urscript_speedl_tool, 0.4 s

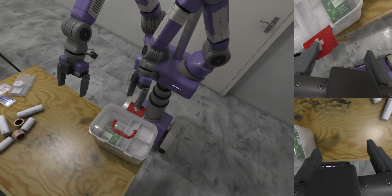R -208 491 415, -14 94 -31, -91 0 42, 94. L 49 552 447, -20 87 -46, -39 35 85, 94. Camera 695, 15 76 63, 98 -20 0

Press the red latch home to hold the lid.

speedl(in_tool([0.000, 0.000, 0.000, 0.00, 0.00, 0.00]), a=5) # right
rq_move(0) # right
speedl(in_tool([-0.033, 0.036, 0.084, 0.00, 0.00, -0.01]), a=5) # left
rq_move(0) # left
